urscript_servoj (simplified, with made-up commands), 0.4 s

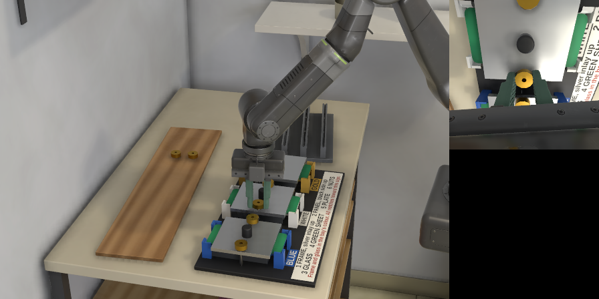R joints -32 46 90 0 45 -73, 513 205 71, 0 0 -100, -97 -26 0, 24. Torso joints 469. Base. Camera 17 1526 948, 35 -81 -47, -92 -39 -2
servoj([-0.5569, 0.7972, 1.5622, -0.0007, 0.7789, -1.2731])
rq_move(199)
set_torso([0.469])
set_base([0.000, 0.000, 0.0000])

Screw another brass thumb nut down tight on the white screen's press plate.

servoj([-0.5582, 0.7991, 1.5619, -0.0031, 0.7799, -0.4251])
rq_move(253)
